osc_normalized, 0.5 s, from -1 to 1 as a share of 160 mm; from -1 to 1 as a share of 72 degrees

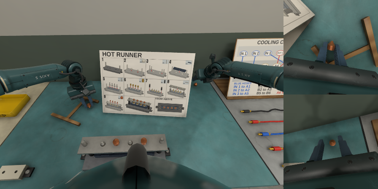R 675 -364 53, 59 0 -81, 1 -100 0, 39. L 516 260 28, -8 -3 -100, -44 90 1, 20. Base. Camera 110 -2 505, 70 -2 -71, -3 -100 0

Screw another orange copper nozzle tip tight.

[0.000, 0.000, 0.000, 0.000, 0.000, 0.000, 0.29, -0.001, -0.002, -0.046, -0.063, 0.130, 0.000, 1.00, 0.000, 0.000, 0.000]
